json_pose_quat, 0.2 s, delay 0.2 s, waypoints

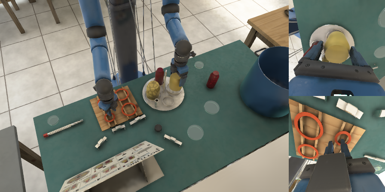R 406 -298 52, 0 1 -100, 51 -86 -1, 26. L 408 101 120, 0 0 -100, 100 0 0, 86. Base. Camera 972 -371 1013, -50 24 -83, 44 90 0
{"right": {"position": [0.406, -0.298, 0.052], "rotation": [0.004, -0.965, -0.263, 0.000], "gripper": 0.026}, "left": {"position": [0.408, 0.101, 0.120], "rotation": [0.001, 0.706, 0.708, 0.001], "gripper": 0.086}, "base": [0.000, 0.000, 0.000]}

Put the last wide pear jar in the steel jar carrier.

{"right": {"rotation": [0.005, -0.966, -0.259, 0.000]}, "left": {"position": [0.404, 0.098, 0.118], "rotation": [0.000, 0.708, 0.707, 0.002], "gripper": 0.077}}
